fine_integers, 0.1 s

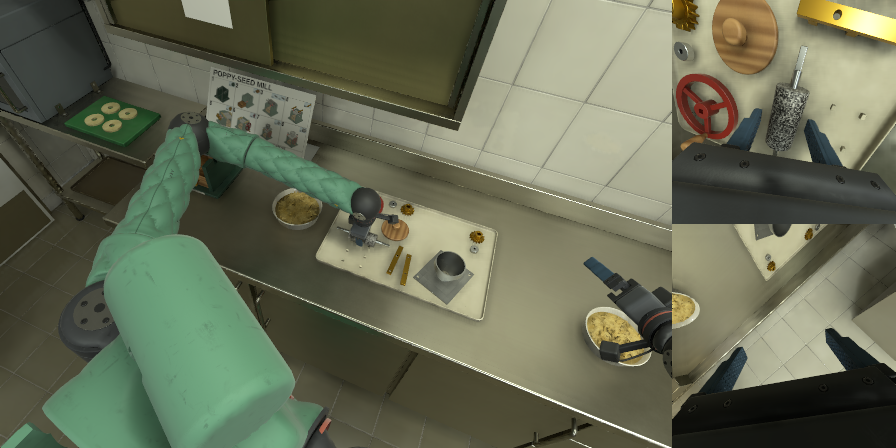R 603 -493 414, 80 34 -50, -6 87 49, 110. L 716 50 49, 26 4 -97, -96 -14 -26, 60. Base. Camera 35 -197 999, 55 28 -79, 51 -86 5
60340,-49318,41400,2138,21407,5976,11000,71553,4962,4864,-22223,19146,-2511,6029,0,0,0

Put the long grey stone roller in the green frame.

60370,-49273,41404,2140,21416,5976,11000,71750,4851,3310,-22227,19134,-2537,6029,-4,0,2
